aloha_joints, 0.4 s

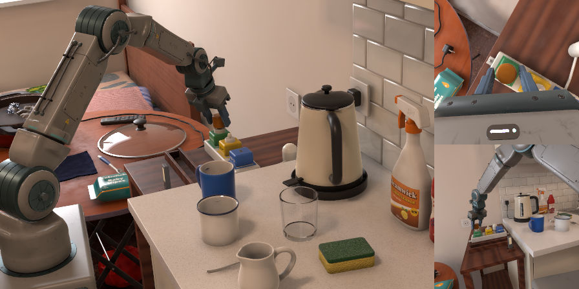R joints -37 40 6 84 -7 31 4, 577 442 83, 33 28 -90, 66 -75 1, 45. Torso joints 506. Camera 166 -1399 814, 20 90 -39, 97 -24 -7
[-0.638, 0.693, 0.104, 1.465, -0.124, 0.543, 0.070, 0.41, 0.506]

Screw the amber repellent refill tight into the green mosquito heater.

[-0.587, 0.963, 0.281, 0.902, -0.233, 1.290, -0.555, 0.41, 0.507]
